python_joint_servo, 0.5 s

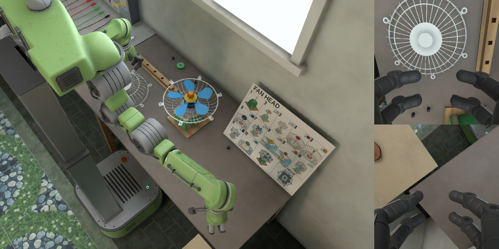R joints 85 -1 81 24 133 130 -8, 121 -669 208, 0 1 -100, 56 83 1, 36, tips 19 -26 147, 18 26 146, -18 26 147, -18 -26 147. L joints -20 -58 79 92 60 -147 -103, 312 110 189, 0 -1 -100, 100 -5 0, 45, tips 18 33 135, 18 -27 130, -18 -27 130, -18 27 130. Torso joints 822. Base. Camera -165 -854 1350, 35 40 -84, 75 -66 0
right.servo_j([1.486, -0.020, 1.409, 0.412, 2.322, 2.273, -0.141])
right.gripper.move(0.036)
right.move_thumb(0.019, -0.026, 0.147)
right.move_index(0.018, 0.026, 0.146)
right.move_middle(-0.018, 0.026, 0.147)
right.move_ring(-0.018, -0.026, 0.147)
left.servo_j([-0.351, -1.018, 1.386, 1.598, 1.047, -2.572, -1.794])
left.gripper.move(0.045)
left.move_thumb(0.018, 0.033, 0.135)
left.move_index(0.018, -0.027, 0.130)
left.move_middle(-0.018, -0.027, 0.130)
left.move_ring(-0.018, 0.027, 0.130)
torso.move(0.822)
base.move(0.000, 0.000, 0.000)

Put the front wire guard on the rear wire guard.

right.servo_j([1.486, -0.019, 1.408, 0.412, 2.323, 2.271, -0.140])
right.move_ring(-0.018, -0.025, 0.147)
left.servo_j([-0.151, -0.964, 0.995, 1.776, 0.820, -2.272, -2.078])
left.gripper.move(0.042)
left.move_thumb(0.018, 0.029, 0.131)
left.move_index(0.018, -0.029, 0.130)
left.move_middle(-0.018, -0.029, 0.130)
left.move_ring(-0.018, 0.029, 0.131)
